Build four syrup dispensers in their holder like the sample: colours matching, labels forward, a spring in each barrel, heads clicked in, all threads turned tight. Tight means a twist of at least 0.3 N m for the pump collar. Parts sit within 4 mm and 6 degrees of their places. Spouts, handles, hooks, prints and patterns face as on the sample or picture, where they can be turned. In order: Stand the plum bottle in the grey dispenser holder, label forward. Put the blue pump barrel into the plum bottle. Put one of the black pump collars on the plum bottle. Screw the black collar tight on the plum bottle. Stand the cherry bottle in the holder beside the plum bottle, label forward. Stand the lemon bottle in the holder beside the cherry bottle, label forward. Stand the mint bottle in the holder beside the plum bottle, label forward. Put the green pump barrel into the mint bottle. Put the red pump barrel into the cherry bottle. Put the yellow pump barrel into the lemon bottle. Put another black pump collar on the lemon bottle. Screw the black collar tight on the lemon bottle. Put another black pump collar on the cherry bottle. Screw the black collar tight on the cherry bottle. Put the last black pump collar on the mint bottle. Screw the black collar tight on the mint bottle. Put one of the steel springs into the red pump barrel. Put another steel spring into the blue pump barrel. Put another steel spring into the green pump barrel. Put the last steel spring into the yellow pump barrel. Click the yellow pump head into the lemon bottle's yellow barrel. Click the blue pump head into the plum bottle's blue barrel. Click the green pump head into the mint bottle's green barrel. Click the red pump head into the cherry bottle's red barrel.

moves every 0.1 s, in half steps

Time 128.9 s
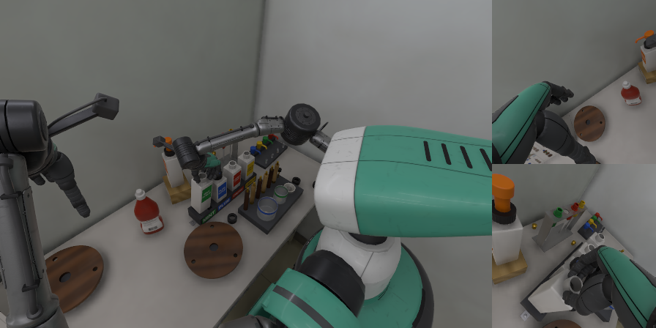C544 R470648382489599501541504591021t515529624i521565625m504566626r487559622l472561610e544595389 L426588314501600500575500433096t515512623i521394624m504394625r487393622l472396602e456607251

R508506500
R510500500
R515500501
R515500501
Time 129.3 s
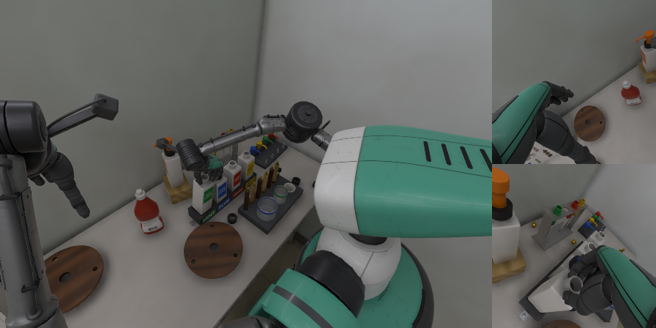C544 R472649382489599501541504591021t515529624i521565625m504566626r487559622l472561610e545594390 L426588313501600500575500433096t515512623i521394624m504394625r487393622l472396602e456607251

R504500499499500496500
R492500500500500492500
R481502498501500487500
R477504497501500485500
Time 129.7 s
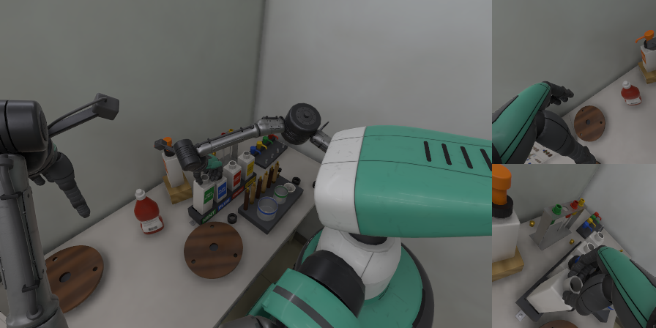C544 R471650382494600501541502591021t515529624i521565625m504566626r487559622l472561610e543595388 L426588313501600500575500433096t515512623i521394624m504394625r487393622l472396602e456607251

R477506497501500487500e472526465
R482506500502500491500e476526472
R490504500501500496500e487516484
hold
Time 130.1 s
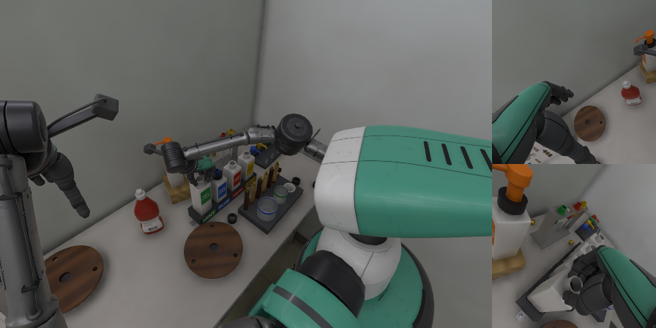C544 R467651382501600501541498591021t515529624i521565625m504566626r487559622l472561610e538600382 L426588313501600500575500433096t515512623i521394624m504394625r487393622l472396602e456607251

R500498500
hold
R502500500
R502506500
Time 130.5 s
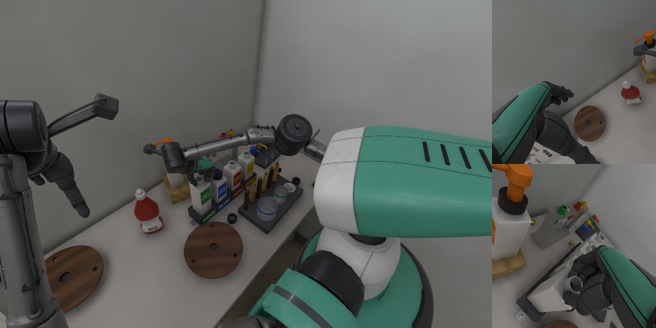C544 R467651382501600501541498591021t515529624i521565625m504566626r487559622l472561610e538600382 L426588313501600500575500433096t515512623i521394624m504394625r487393622l472396602e456607251

R500514500e497518505
R498524500500500498500e495528503
R500532498
R500532498
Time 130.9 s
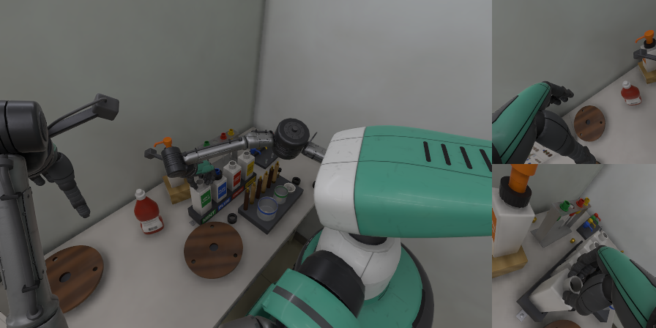C544 R467657382502600501541498591021t515529624i521565625m504566626r487559622l472561610e537605382 L426588313501600500575500433096t515512623i521394624m504394625r487393622l472396602e456607251

R500524500
R500518500
R502512500
R502506500e498510502
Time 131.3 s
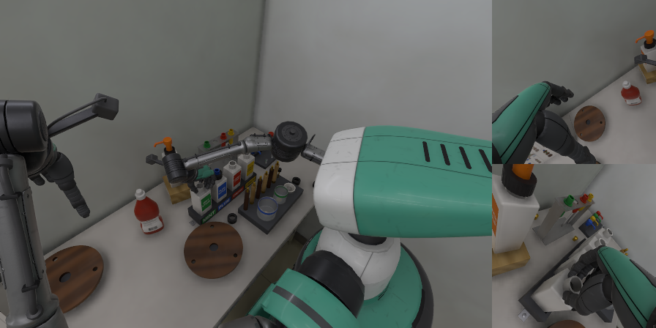C544 R467661382502600501541498591021t515529624i521565625m504566626r487559622l472561610e536607383 L426588313501600500575500433096t515512623i521394624m504394625r487393622l472396602e456607251

Re501510504
hold
hold
Rt500517495i500491498m501490496
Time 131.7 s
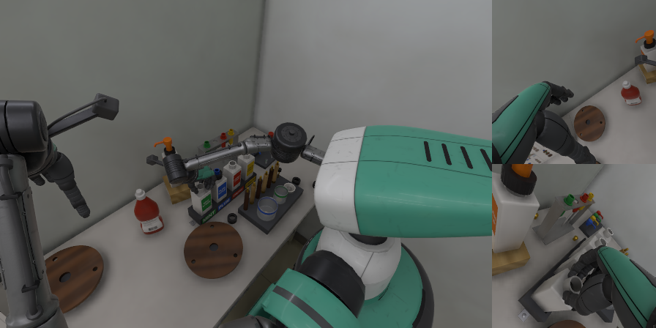C544 R467661382502600501541498591021t515529624i521565625m504566626r487559622l472561610e537608383 L426588313501600500575500433096t515512623i521394624m504394625r487393622l472396602e456607251

Rt500506499i500497499m500497499
Rt500499500i500501500m500501500r500501500l500501500
R500500498t500499500m500501500r500502500l500502500
Rt500499500i500502500m500502500r500503500l500503500
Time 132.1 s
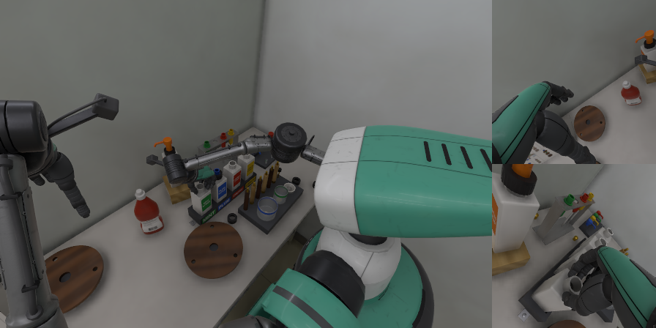C544 R467661382502600501541498591025t516527624i521567625m504568626r487561622l472562610e536608383 L426588313501600500575500433096t515512623i521394624m504394625r487393622l472396602e456607251

Rt500498500i500502500m500502500r500503500l500503500
R500500500t500494500i500506500m500506500r500507500l500507500
Rt500489500i500510500m500508499r500511500l499514500
Ri500508500m500506499r500511500l501512500
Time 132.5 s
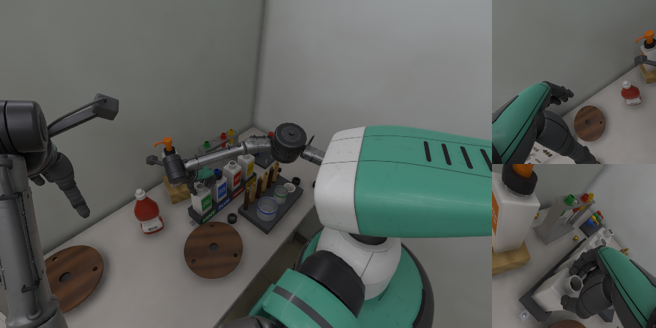C544 R467661382502600501541498591040t515519624i521575625m504575625r487570622l472574610e536608383 L426588313501600500575500433096t515512623i521394624m504394625r487393622l472396602e456607251

Rt500496500i500503500r500508500l500508499
hold
Rl500501500
R500496500
R500488500
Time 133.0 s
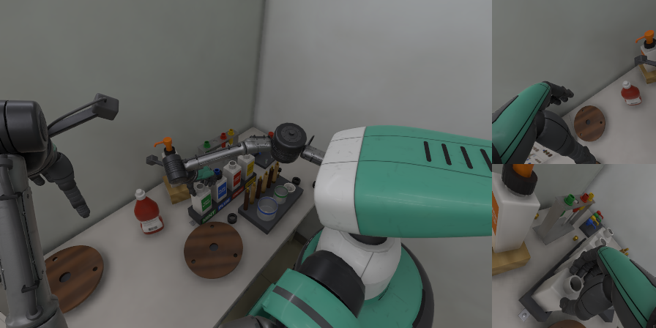C544 R467661382502600501541498591044t515517624i521576625m504576625r487576622l472578609e536608383 L426588313501600500575500433096t515512623i521394624m504394625r487393622l472396602e456607251

R502474500
R502458500
R502450500e503468493
R500454500e504468491
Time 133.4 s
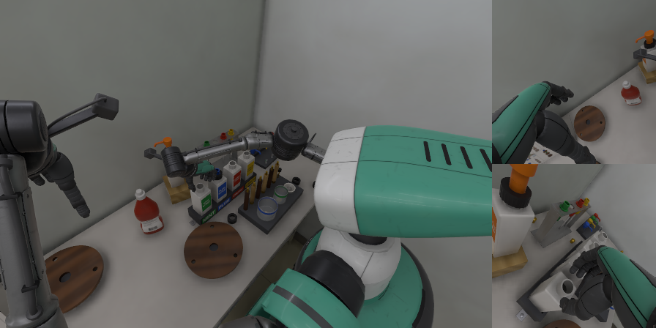C544 R467654382502600501541498591044t515517624i521576625m504576625r487576622l472578609e537604382 L426588313501600500575500433096t515512623i521394624m504394625r487393622l472396602e456607251

R500466500e502474491
R500482500
hold
hold
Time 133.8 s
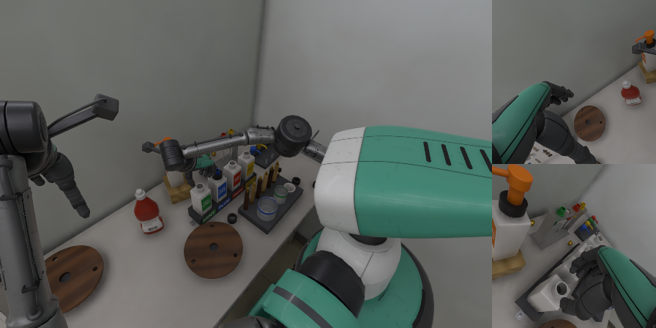C544 R467649382502600501541498591044t515517624i521576625m504576625r487576622l472578609e537601381 L426588313501600500575500433096t515512623i521394624m504394625r487393622l472396602e456607251

hold
hold
Rt500497501i500504502m500501501r500499499
Rt499488501i501514502m501509501r501487494l501494499
Rt500478500i502520501m502520501r502469477l504476491
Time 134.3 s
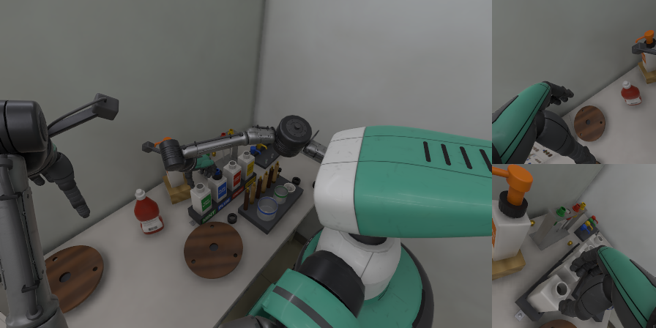C544 R467649382502600501541498591059t515510625i522586627m504582626r488567618l473574609e537601381 L426588313501600500575500433096t515512623i521394624m504394625r487393622l472396602e456607251

Rt500475498i502523498m502525500r502467458l507462471
Ri502516497m502520499r500481455l504470457
Rt500491498r500496472l502487464
Rr501500491l500498482
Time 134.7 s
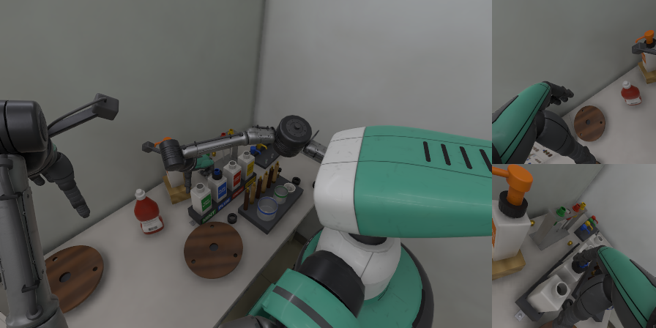C544 R467649382502600501541498591096t515488623i524605624m506605626r489541570l478538565e537601381 L426588313501600500575500433096t515512623i521394624m504394625r487393622l472396602e456607251

Rr501500498l501500496
R500496500t500502501i500498501m500498500r501500496l501501496
R501482504498498500500t500508501i500492501m500492500
R501470514498494500500t500511501i500489501m500488500
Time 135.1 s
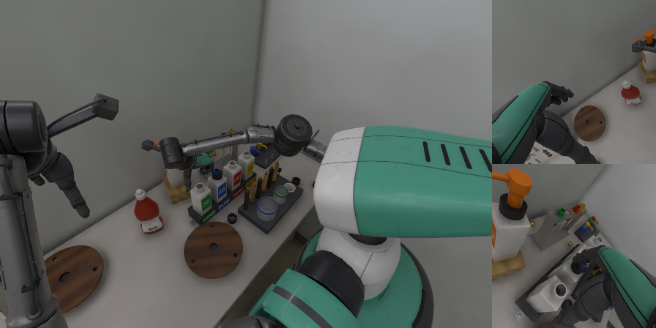C544 R467647383502600500540499592091t515493624i524599626m506600625r490541566l479539560e537600381 L426588313501600500575500433096t515512623i521394624m504394625r487393622l472396602e456607251

R500472547500484500500t500512501i500488500m500488500
R500482578500472500500t500512500i500489500m500488500
R500494598498464500500t500512500i500489500m500488500
R501500604498462502500t500512500i500489500m500488500
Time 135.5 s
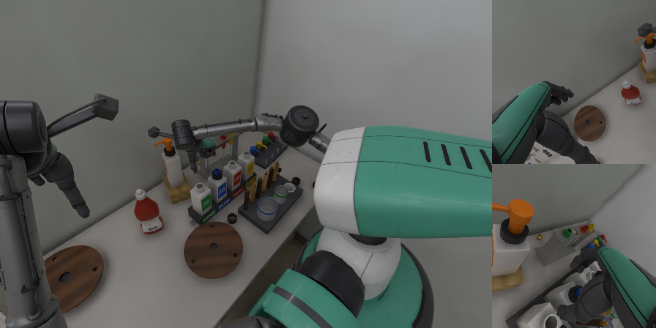C544 R467644399502600500520500598061t515508624i524585626m506584625r490541566l479539560e543598390 L426588313501600500575500433096t515512623i521394624m504394625r487393622l472396602e456607251

R500502606500462502500t500512500i500489500m500488500
R500502606500462502500t500511500i500488500m500489500
R499502604498462502500t500509500i500495500m500494500
R499504604498462502500t500502500i500495500m500496500
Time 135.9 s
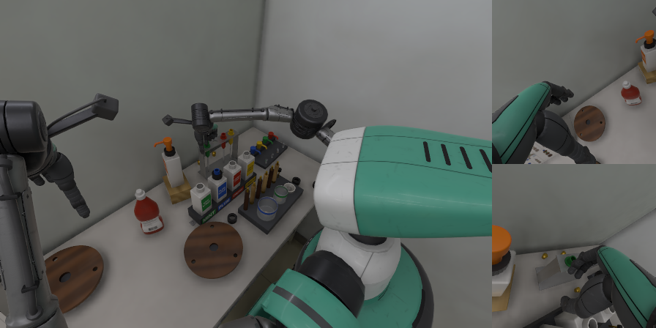C544 R467644422501600500492500600037t515521625i524573626m506573626r490541566l479539560e553599402 L426588313501600500575500433096t515512623i521394624m504394625r487393622l472396602e456607251

R501508602500462502500t500503500i500498500
R501514592500466502500t500504499i499495499m500496499
R500520567500476502500t500502500i500499500m500499500
R498524539500486502500
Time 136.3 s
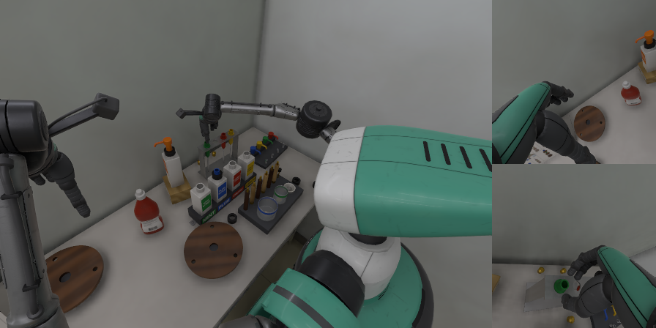C544 R467648439500600500471500596031t515523624i524570625m506570625r490541566l479539560e560602408 L426588314501600500575500433096t515512623i521394624m504394625r487393622l472396602e456607251

R497516517
R499506504500498500500i500501500m500501500
hold
hold
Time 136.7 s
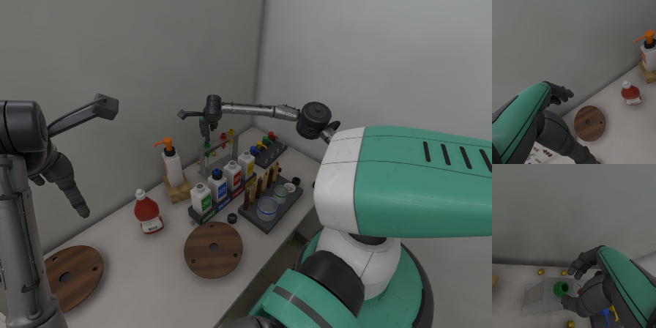C544 R467649440500600500469500595033t515523625i524571626m506571625r490541566l479539560e560604409 L426588313501600500575500433096t515512623i521394624m504394625r487393622l472396602e456607251

R502506500
R502516500
R502524500
R502528500500500502500
